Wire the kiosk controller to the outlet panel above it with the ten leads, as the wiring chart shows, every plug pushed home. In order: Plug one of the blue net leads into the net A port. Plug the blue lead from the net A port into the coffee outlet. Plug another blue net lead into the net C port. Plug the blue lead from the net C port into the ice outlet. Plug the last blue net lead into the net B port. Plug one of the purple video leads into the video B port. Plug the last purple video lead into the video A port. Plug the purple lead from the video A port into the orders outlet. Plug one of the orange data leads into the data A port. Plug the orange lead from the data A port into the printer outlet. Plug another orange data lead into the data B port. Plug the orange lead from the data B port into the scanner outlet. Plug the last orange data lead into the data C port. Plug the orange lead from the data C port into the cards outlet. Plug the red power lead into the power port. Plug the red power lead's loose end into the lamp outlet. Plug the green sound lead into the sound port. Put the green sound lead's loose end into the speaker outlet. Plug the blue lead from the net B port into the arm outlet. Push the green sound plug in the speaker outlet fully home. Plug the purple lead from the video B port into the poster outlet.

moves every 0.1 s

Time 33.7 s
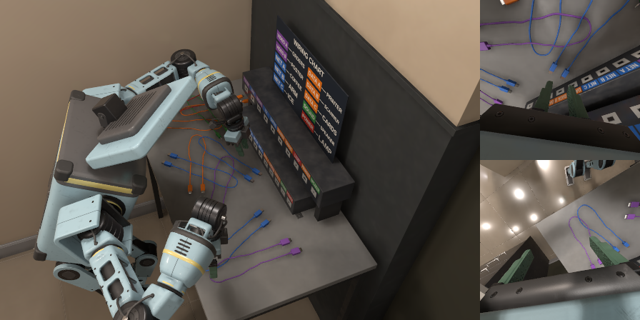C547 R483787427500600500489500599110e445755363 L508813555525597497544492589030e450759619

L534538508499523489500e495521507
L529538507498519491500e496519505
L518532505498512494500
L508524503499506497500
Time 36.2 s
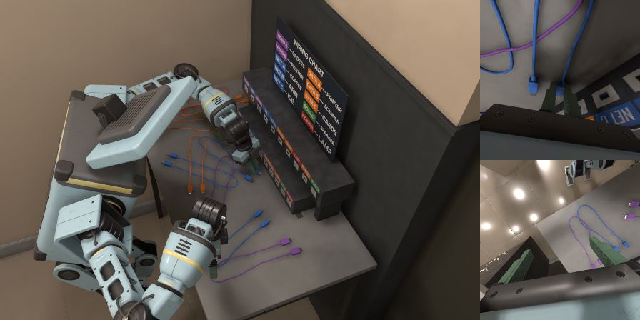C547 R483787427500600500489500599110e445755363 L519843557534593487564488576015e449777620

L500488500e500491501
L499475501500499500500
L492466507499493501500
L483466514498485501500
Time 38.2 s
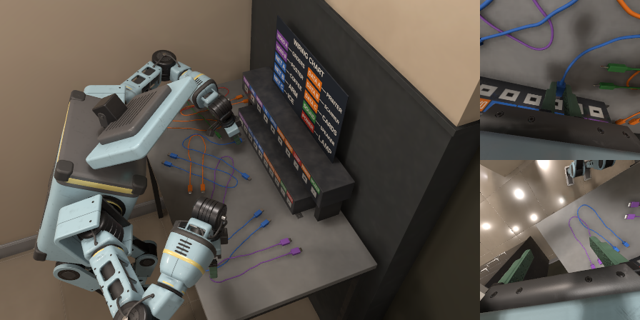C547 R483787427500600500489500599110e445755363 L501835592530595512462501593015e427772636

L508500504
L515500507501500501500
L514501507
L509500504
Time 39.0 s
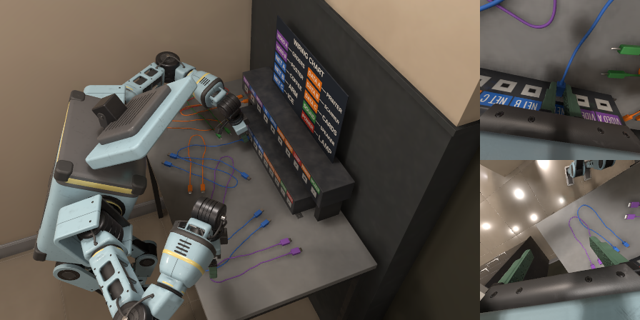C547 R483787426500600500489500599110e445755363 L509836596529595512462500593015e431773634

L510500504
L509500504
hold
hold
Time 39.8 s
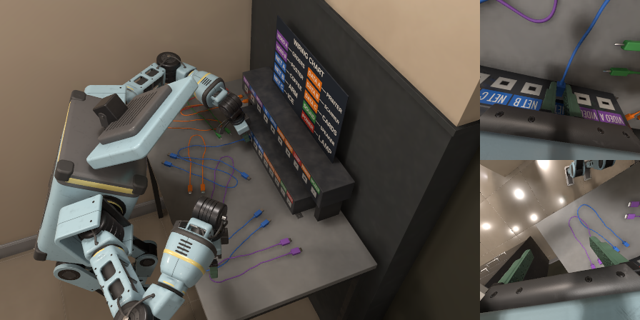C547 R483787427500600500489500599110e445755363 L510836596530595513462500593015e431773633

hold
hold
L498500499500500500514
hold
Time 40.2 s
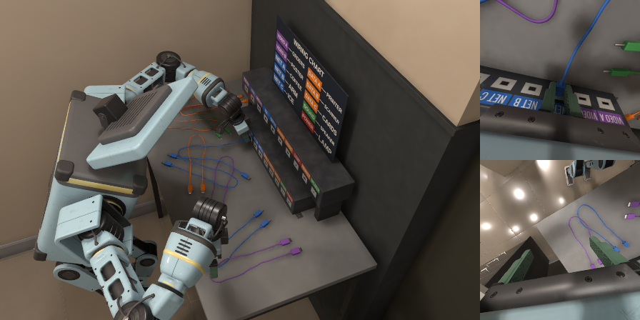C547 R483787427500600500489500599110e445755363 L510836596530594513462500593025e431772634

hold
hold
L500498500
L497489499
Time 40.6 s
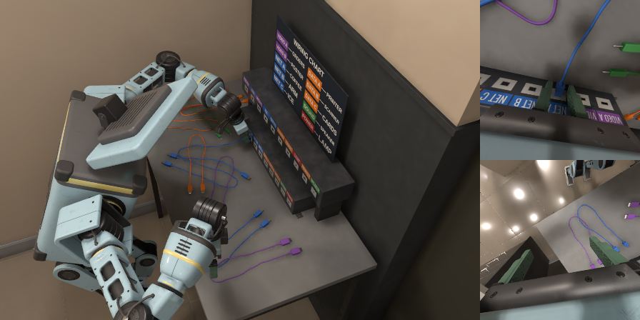C547 R483787427500600500489500599110e445755363 L509835596530595513462500593029e431772634

L492480496500501500500
L480479487500505500500
L472485476500510501500
L484490467500520500500
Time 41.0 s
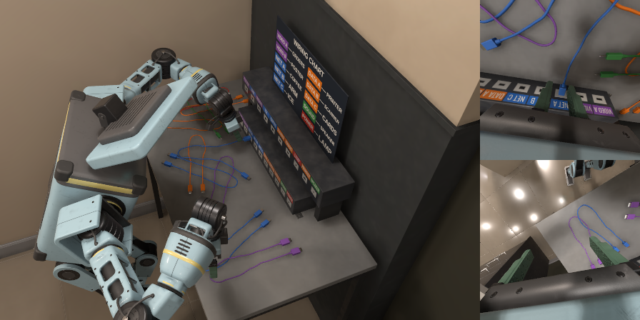C547 R483787427500600500488500599110e445755363 L501827588531595509473500596029e427769636

L500495461500530500500
L508498457500535500500e517498491
L510498456500535500500e520496489
L510497457500535499500e521497487
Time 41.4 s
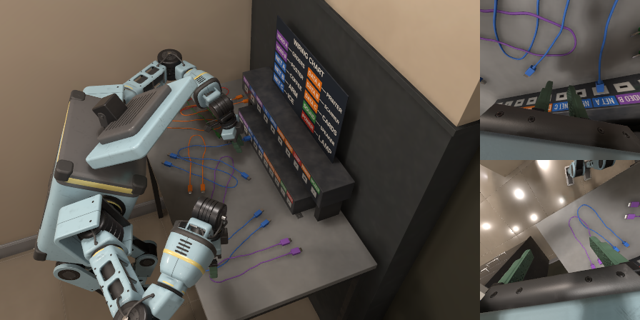C547 R483787427500600500489500599110e445755363 L504825570532594492524500597029e434768632

L508499458500535499500
L508501460500534500500
L507505464500531500500
L505511475499521499500
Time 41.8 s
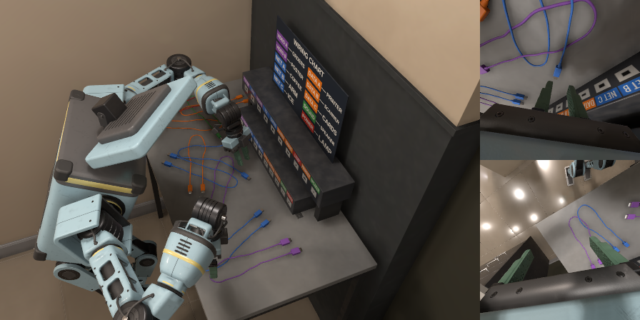C547 R483787426500600500489500599110e445755363 L507827553526594478566500575029e443770625

L501516489499509500500
L500512498500503500500
L500504500
hold
hold
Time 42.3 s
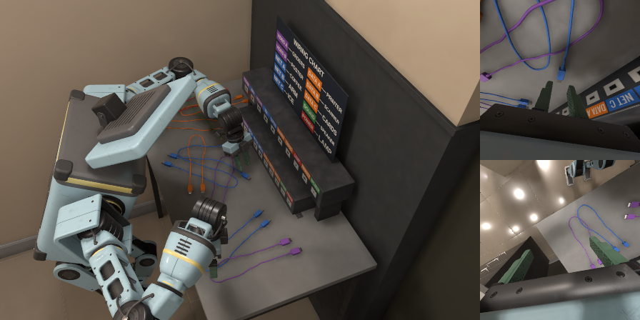C547 R483787427500600500489500599110e445755363 L507831552524594476570500572029e445772624

L501508500500499500500
L501517499500498500500
L501522499e502507498
L501522500499499500500e502506498
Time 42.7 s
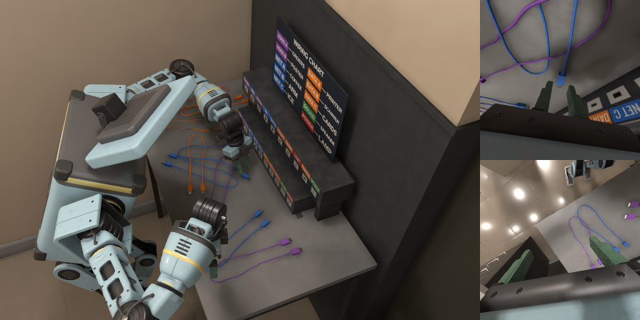C547 R483787427500600500489500599110e445755363 L508837552525594477569500573029e445774623

L500520500
L499516500500499500500
L500509500
hold
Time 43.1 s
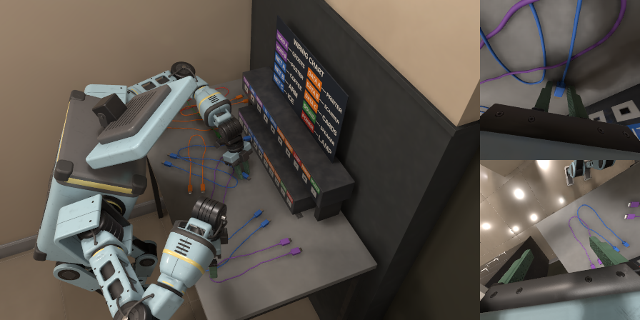C547 R483787427500600500489500599110e445755363 L508843552525594477568500574029e446777623

hold
hold
L500502500500500500471
hold
hold
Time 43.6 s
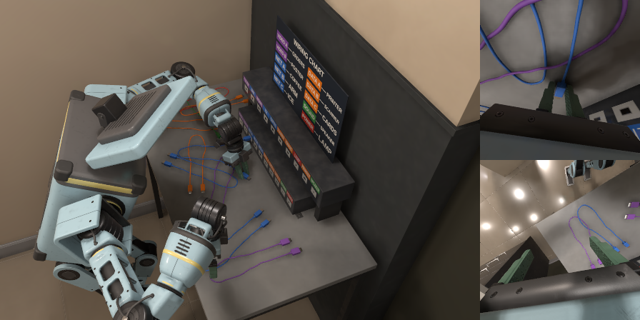C547 R483787426500600500489500599110e445755363 L507843551525594476568500574016e445777623

hold
hold
hold
hold
hold
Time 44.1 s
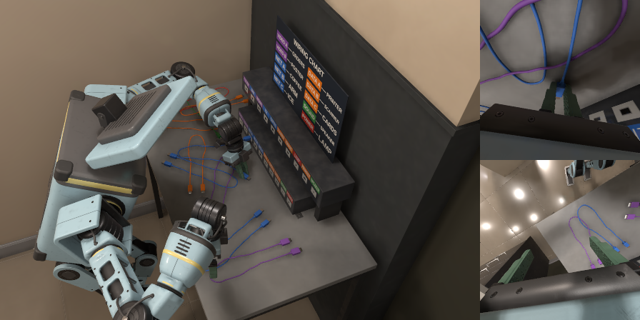C547 R483787427500600500489500599110e445755363 L507843552525594476568500574015e445777623

L501489501
L501475502501498500500
L502460505500491500500
L502453510500482500500
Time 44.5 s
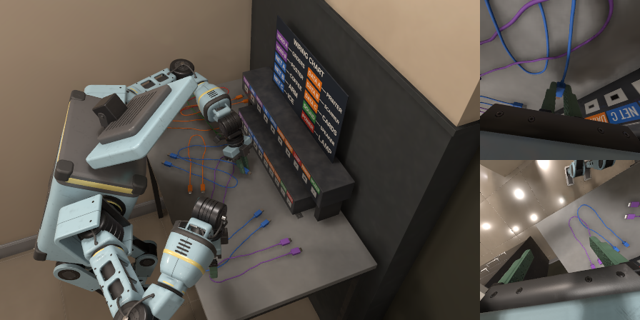C547 R483787427500600500489500599110e445755363 L508833553527594478563500578015e445773624

L503457515500473501500e496477505
L505465519500466501500
L507470522500463500500
L508472523500463500500
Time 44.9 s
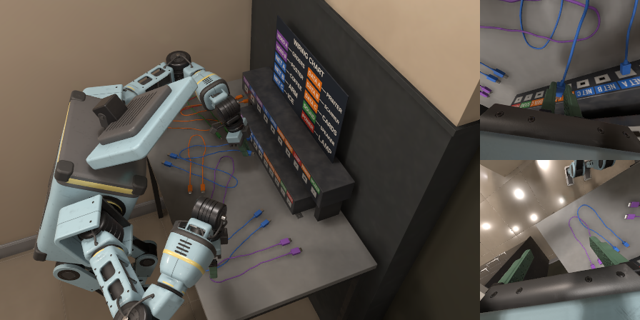C547 R483787427500600500489500599110e445755363 L510817561533594493521500598015e444765625

L509473524500462501500
L512474524500464500500e506483493
L519483523500472500500
L525492521500481500500
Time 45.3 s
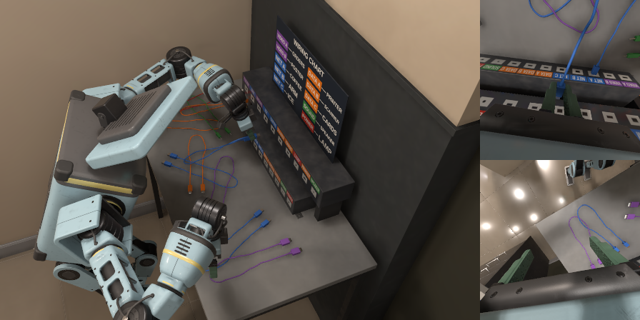C547 R483787427500600500489500599110e445755363 L516806571532594510470500595015e446759622

L525500516500490500500
L522503510
L512503505
L504501502
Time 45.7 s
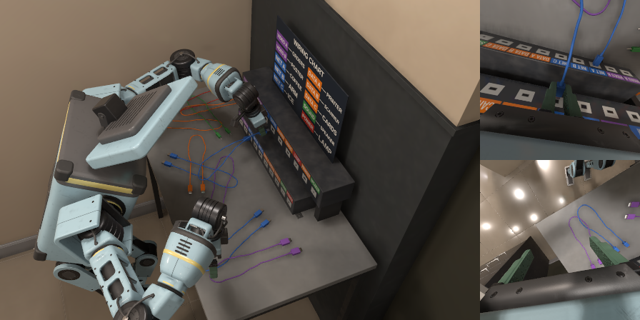C547 R483787427500600500489500599110e445755363 L525807576531594513462500592015e449760619

hold
hold
L504500501500500501500
L508500503
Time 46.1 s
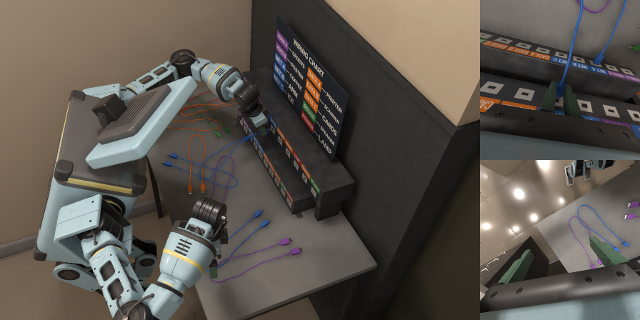C547 R483787427500600500489500599110e445755363 L526807577531594513462500592015e450760619

L510500503
L509500503
L509500504
L510500504500500500500
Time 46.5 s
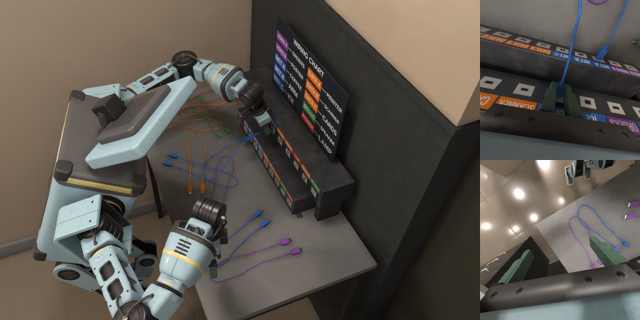C547 R483787427500600500489500599110e445755363 L529807578530595512462500592015e451760617

L509500504
L508500503
L508501503
hold
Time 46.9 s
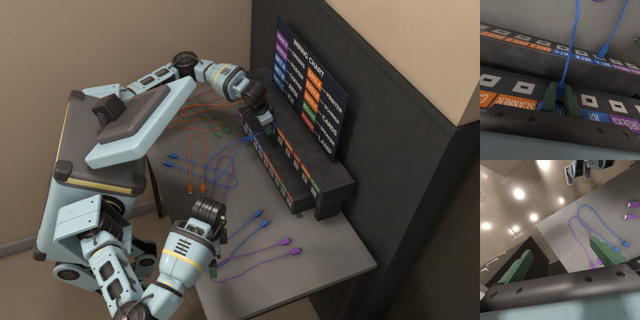C547 R483787427500600500488500599110e445755363 L531807578529595513462500592015e453760616

hold
L501500500
L498500499
L497500499
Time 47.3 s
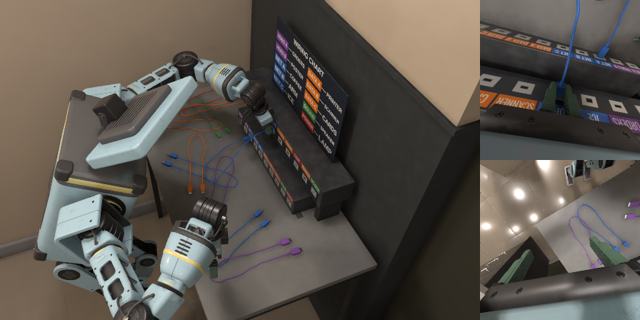C547 R483787427500600500489500599110e445755363 L531807578530594513462500592015e452760617

hold
hold
L498500499500500501514
hold
hold
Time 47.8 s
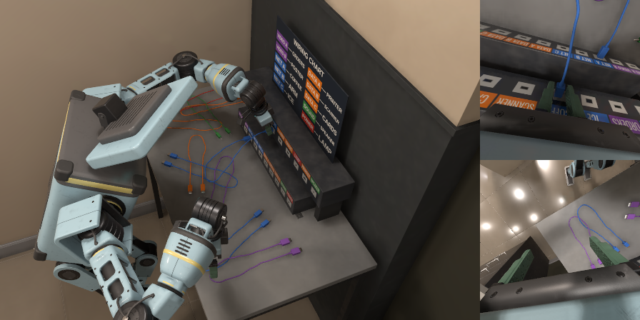C547 R483787427500600500489500599110e445755363 L530807578530594513462500592029e452761617

hold
L498494499
L494483497e496489502
L484479490
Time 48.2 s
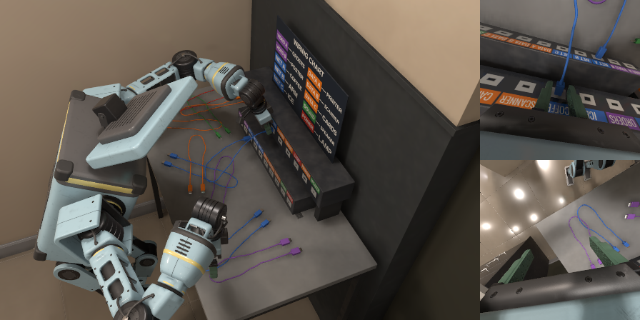C547 R483787427500600500489500599110e445755363 L529804578530595513462500592029e451758617

L470484480500499500500
L466495469500496500500
L473504458500494500500
L485512450500493500500e522498475
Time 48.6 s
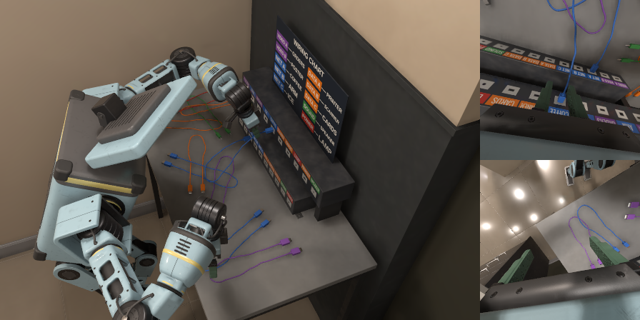C547 R483787427500600500489500599110e445755363 L516801565530594514457500590029e452756616

L494518447500492500500e527500467
L502520449500491500500e529505461
L510522451500491500500e528507457
L511524452500492500500
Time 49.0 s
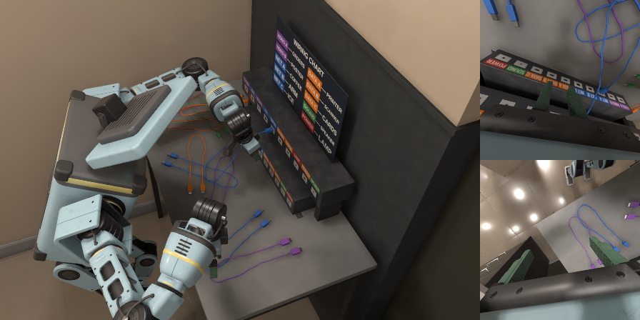C547 R483787427500600500489500599110e445755363 L517809543528594519446499584029e464758600

L508522450500492500500
L505521449499491500500
L503520449499491499500
L501521450500492499500e511510451
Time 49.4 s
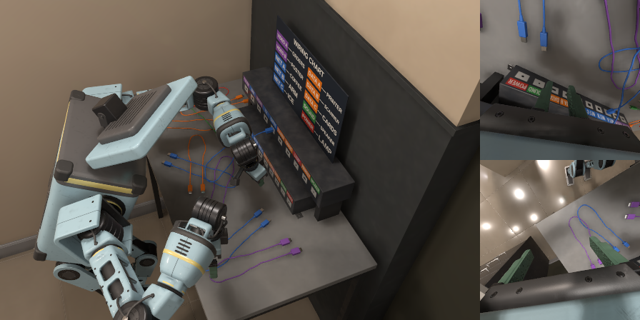C547 R483787427500600500489500599110e445755363 L519819521525594522435500576029e472763578

L500523452500493499500e508510450
L499524463500494500500
L499524480
L500518494
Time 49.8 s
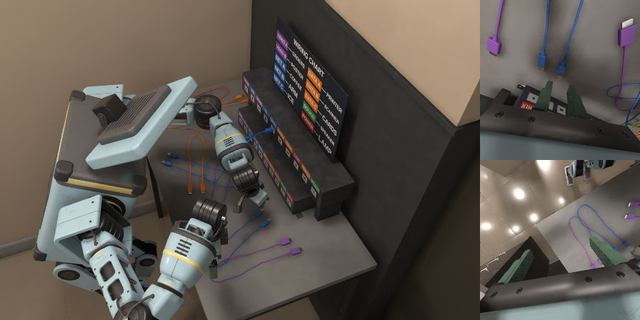C547 R483787426500600500489500599110e445755363 L519829505523594525429499570029e475769561

hold
L500501500500500499500
L500500500
hold
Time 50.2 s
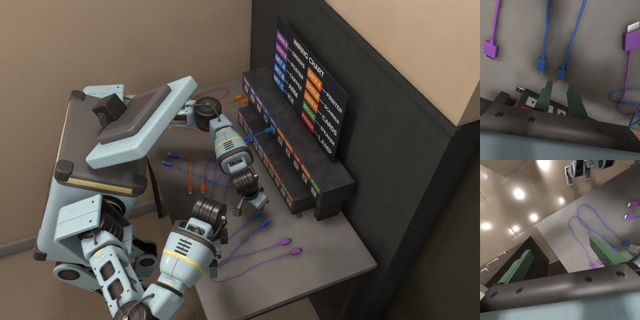C547 R483787427500600500489500599110e445755363 L519831505524594525429500570029e475770561

L501505501
L501512501
L500519501
L500522501500501500500
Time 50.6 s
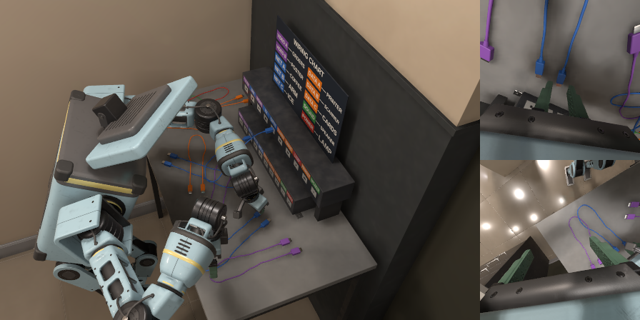C547 R483787427500600500489500599110e445755363 L519836505524594525429500570029e474773561

L500522501
L500518500
L500512499
hold
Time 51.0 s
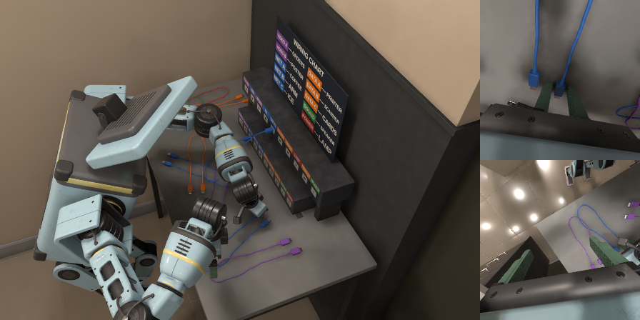C547 R483787427500600500489500599110e445755363 L519843505524594525429500571030e474777560

L500502500
hold
hold
L500502500499500500471
hold
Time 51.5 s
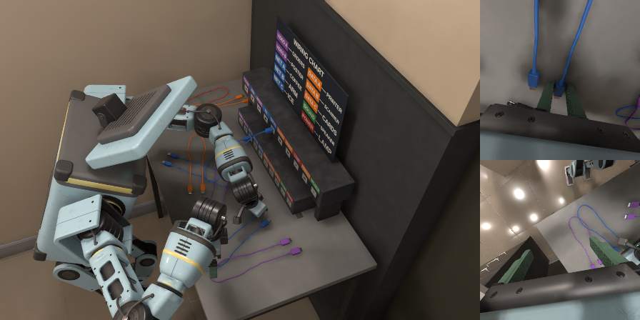C547 R483787427500600500488500599110e445755363 L519843506524594524429500571017e474777561

hold
L501502499500500500500
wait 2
L501502500
hold
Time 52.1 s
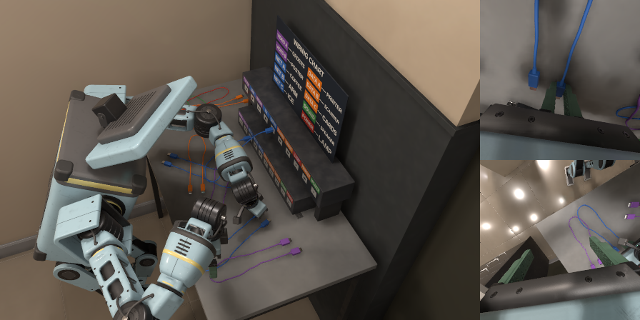C547 R483787427500600500489500599110e445755363 L519843505524594524429500571015e474777561

hold
L501490500e501491501
L500477501e501483504
L499463508500502500500e501478512
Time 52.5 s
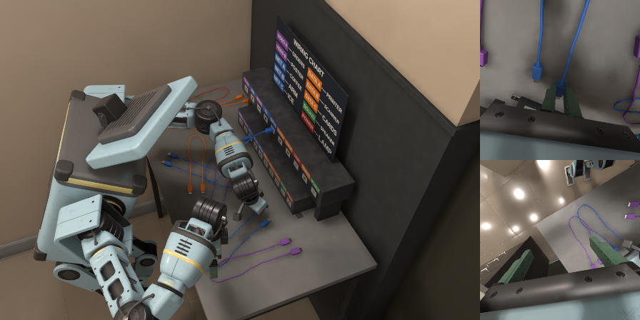C547 R483787426500600500489500599110e445755363 L519837506524594524430500571015e474774561

L497459517500504500500e500477523
L495465531500506500500e497479537
L493473542500508501500e493483547
L493477548500510501500e488486553
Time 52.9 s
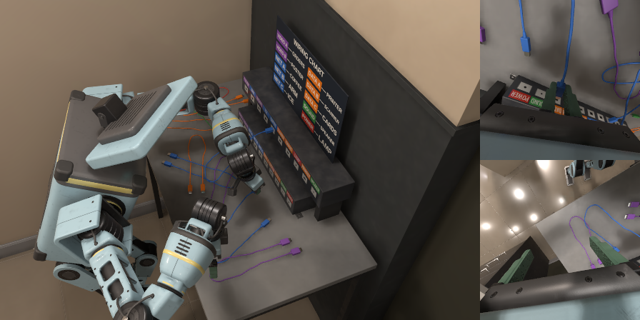C547 R483787427500600500489500599110e445755363 L517822520527594521438500578015e473765577

L492479548500510501500e484488552
L492476546500510501500e481487549
L492473545500510501500e478486546
L492475546500510501500e476490543
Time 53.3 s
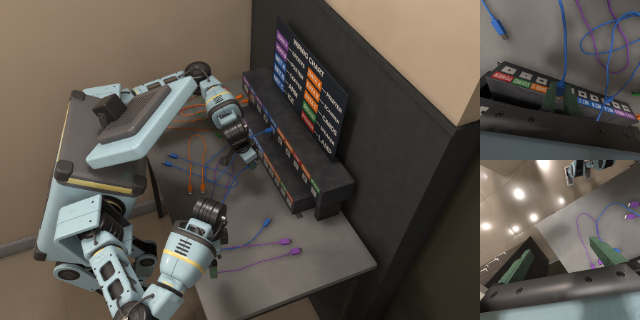C547 R483787427500600500489500599110e445755363 L513811541529594516450501587015e465759599

L493479546500509500500e473492542
L494495545500509501500e473500538
L497510541500508501500e475507532
L501527527500505501500e486514518
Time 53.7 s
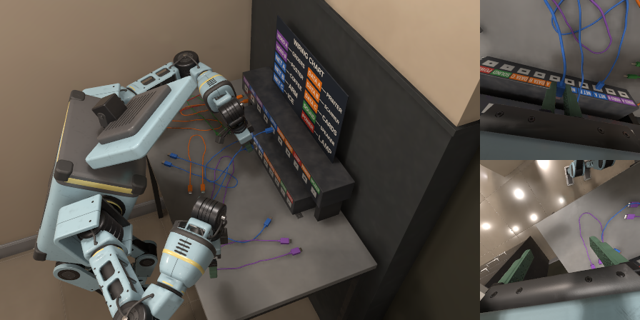C547 R483787427500600500489500599110e445755363 L511811559530595512462501592015e453759615

L506537512e496519507
L508542505e502520500
L508540504e501518500
L505534509e498515502
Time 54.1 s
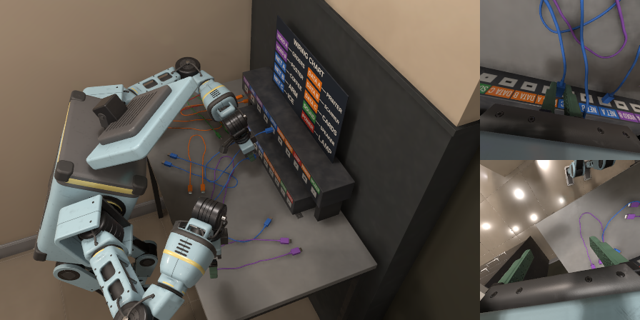C547 R483787426500600500489500599110e445755363 L515829562529595512462500593015e453767617

L503527516
L500519519
L498512519
L498504512
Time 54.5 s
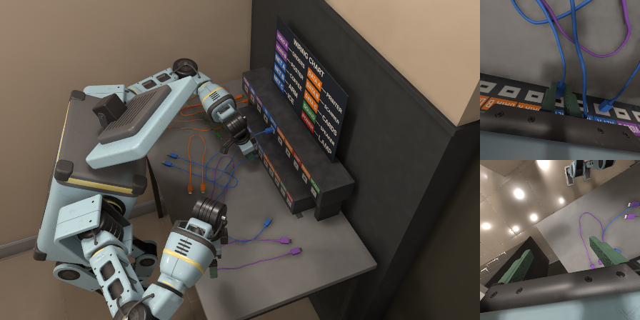C547 R483787427500600500488500599110e445755363 L514836569530595512462500593015e449771620

L499501504
hold
hold
L504500501
L507499503501501500500
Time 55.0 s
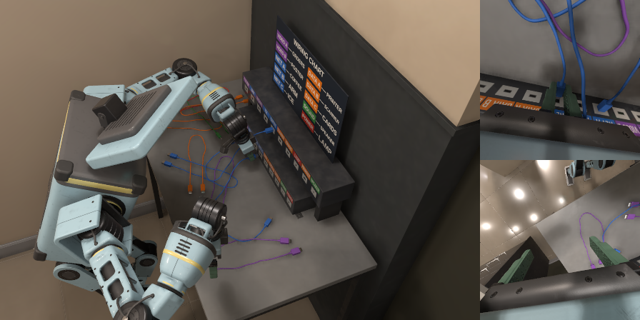C547 R483787427500600500489500599110e445755363 L515836570530595512462500593015e449771621

L508499504
L509500504
L510500504
L510500504
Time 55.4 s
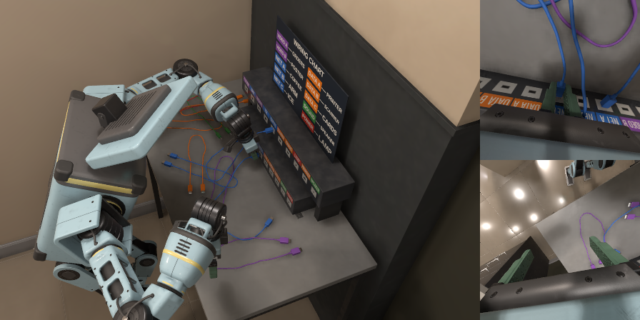C547 R483787427500600500489500599110e445755363 L518836571529595512463499593015e450771620

L510500503
L509500503
hold
hold
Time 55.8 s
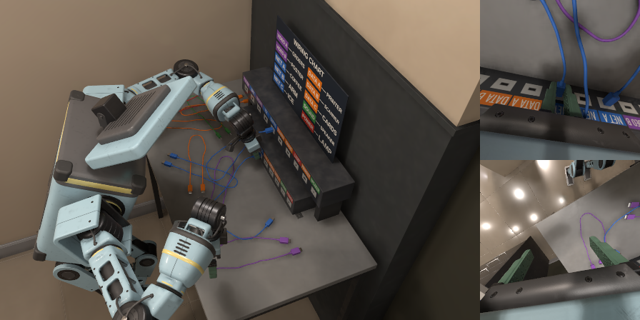C547 R483787427500600500489500599110e445755363 L520836572529595512463499593015e450772619

hold
L501500500
L498500499
hold
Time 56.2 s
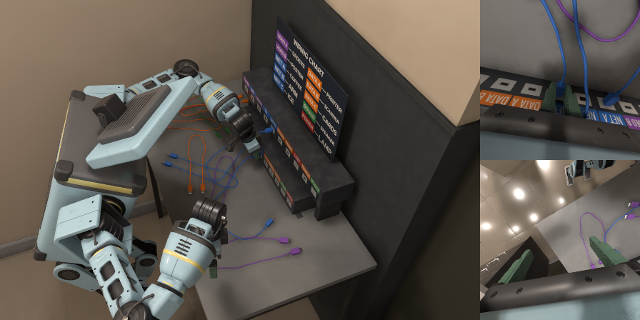C547 R483787427500600500489500599110e445755363 L520836572530595513463499593015e450772619

L498499498
hold
hold
L498499498499500501514
hold
